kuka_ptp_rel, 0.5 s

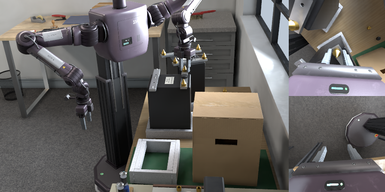R joints 78 113 -120 137 -56 -25 -115, 179 -369 850, 0 1 -100, -63 77 0, 70. L joints 130 48 -125 134 -70 16 -92, 351 182 1027, 0 0 -100, 99 11 0, 35. Torso joints 769. Base. Camera 1626 -1106 1790, -70 55 -45, 64 77 -7

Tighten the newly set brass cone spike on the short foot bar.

R: PTP_REL {A1 -0.04, A2 -0.12, A3 -0.15, A4 -0.10, A5 0.21, A6 -0.07, A7 -0.06}
L: PTP_REL {A1 -2.90, A2 1.50, A3 3.12, A4 -0.13, A5 -2.27, A6 -0.86, A7 55.87}
SET_torso({t1 0.8})
